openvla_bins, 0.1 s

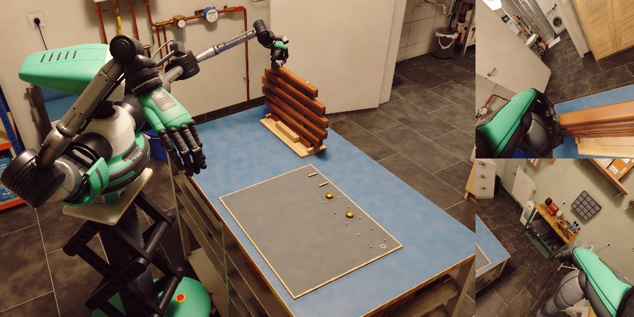R -113 -11 884, 4 81 59, 70 39 -59, 96, tips 15 -12 123, 21 106 124, 4 106 125, -13 107 122, -28 104 102. L 182 -395 1901, 5 80 60, -65 48 -59, 6, tips 18 -31 107, 18 -60 108, 6 -44 65, -10 -42 58, -22 -41 52. Base. Camera 1096, -5 -81 -58

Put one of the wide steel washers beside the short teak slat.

128 128 128 128 128 128 255 128 128 128 128 128 128 128 128 128 128 128 128 128 128 128 128 128 128 128 128 128 13 128 129 130 127 126 129 128 128 128 128 128 128 128 128 128 128 128 128
